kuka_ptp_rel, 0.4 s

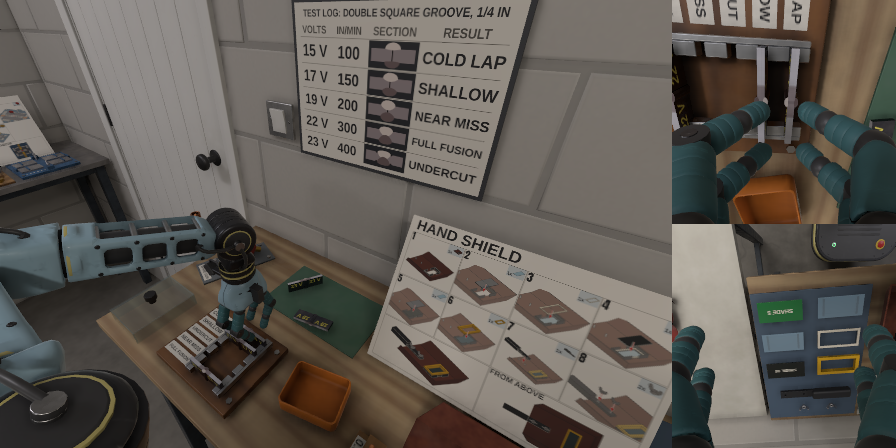R joints 45 126 -24 129 -54 93 109, 275 -386 1116, 0 0 -100, 0 100 0, 112, tips 19 -66 131, 19 66 131, -19 66 131, -19 -66 131. L joints 71 102 -85 117 -93 76 22, 335 462 894, 0 0 -100, 99 13 0, 20, tips 18 18 131, 19 -18 131, -19 -17 131, -19 18 131. Torso joints 688. Base. Head 40 33. Camera 120 58 1409, 64 54 -55, 64 -77 0

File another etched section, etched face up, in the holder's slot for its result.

R: PTP_REL {A1 -0.05, A2 -0.03, A3 0.02, A4 -0.03, A5 -0.02, A6 0.00, A7 0.00}
L: PTP_REL {A1 -0.06, A2 -0.10, A3 0.11, A4 -0.01, A5 0.00, A6 0.06, A7 0.09}
L: GRIP(20.1)
